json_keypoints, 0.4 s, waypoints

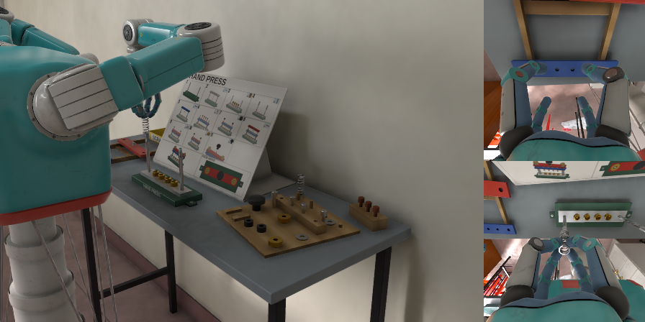R 352 97 196, 0 0 -100, -72 -70 0, 13, tips 0 -13 123, 13 0 123, 0 13 123, -13 0 123. L 312 389 86, 0 0 -100, 66 -75 0, 70, tips 0 42 123, 42 0 123, 0 -42 123, -41 0 123. Base. Camera -266 -1102 506, 59 74 -32, 78 -62 -1
{"right": {"points": [352.8, 96.2, 316.5, 364.1, 108.2, 196.5, 340.6, 85.4, 196.4], "thumb": [0.0, -13.0, 122.9], "index": [13.0, 0.0, 123.3], "middle": [0.0, 13.1, 122.8], "ring": [-13.1, 0.0, 123.1]}, "left": {"points": [312.3, 389.1, 206.4, 341.8, 355.2, 86.4, 282.1, 422.6, 86.5], "thumb": [0.0, 41.9, 123.1], "index": [41.6, 0.0, 122.9], "middle": [0.0, -41.6, 122.8], "ring": [-41.5, 0.0, 123.2]}, "base": [0.0, 0.0, 0.000]}

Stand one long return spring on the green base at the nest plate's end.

{"right": {"points": [353.3, 96.3, 260.5, 360.1, 103.8, 140.6, 345.7, 89.9, 140.5], "thumb": [0.0, -4.8, 118.7], "index": [-1.0, 2.0, 116.3], "middle": [0.0, -0.7, 115.0], "ring": [1.8, 1.0, 115.2]}, "left": {"points": [312.3, 389.0, 206.5, 342.0, 354.9, 86.4, 281.9, 422.8, 86.5], "thumb": [0.0, 42.5, 123.1], "middle": [0.0, -41.0, 122.7], "ring": [-41.8, 0.0, 123.2]}, "base": [0.1, 0.0, 0.000]}
